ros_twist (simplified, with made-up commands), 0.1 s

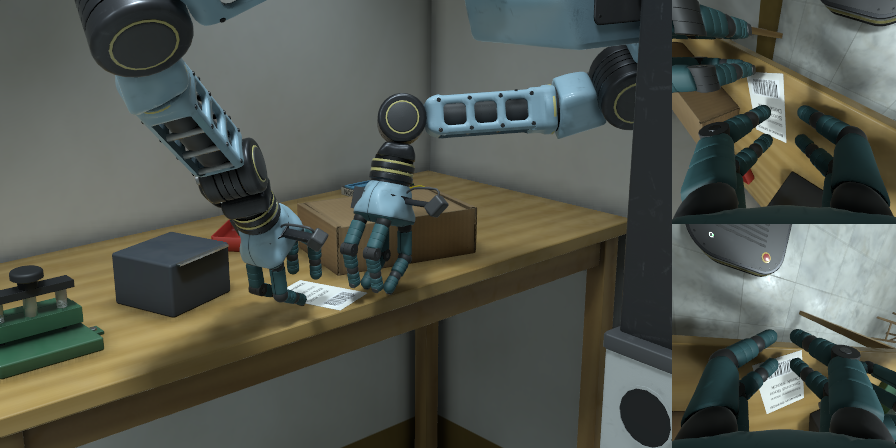R 361 63 836, -11 33 -94, -27 90 34, 12, tips 19 -15 131, 19 14 131, -19 14 131, -19 -14 131. L 408 157 843, 24 -53 -81, -27 77 -58, 27, tips 19 22 131, 19 -21 131, -19 -21 131, -19 21 131. Base. Camera -599 816 1274, 78 -56 -28, -59 -81 -2

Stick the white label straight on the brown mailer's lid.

right_twist: {linear: {x: -0.031, y: 0.084, z: -0.024}, angular: {x: 0.00, y: 0.00, z: 0.00}}
right_gripper: {position: 0.013}
right_thumb: {thumb_x: 0.000, thumb_y: 0.000, thumb_z: 0.000}
right_index: {index_x: 0.000, index_y: 0.000, index_z: 0.000}
right_middle: {middle_x: 0.000, middle_y: 0.000, middle_z: 0.000}
right_ring: {ring_x: 0.000, ring_y: 0.000, ring_z: 0.000}
left_twist: {linear: {x: 0.012, y: -0.029, z: -0.030}, angular: {x: -0.07, y: 0.08, z: 0.18}}
left_gripper: {position: 0.027}
left_thumb: {thumb_x: 0.000, thumb_y: 0.000, thumb_z: 0.000}
left_index: {index_x: 0.000, index_y: 0.000, index_z: 0.000}
left_middle: {middle_x: 0.000, middle_y: 0.000, middle_z: 0.000}
left_ring: {ring_x: 0.000, ring_y: 0.000, ring_z: 0.000}
cmd_vel: {linear: {x: 0.000, y: 0.000}, angular: {z: 0.00}}
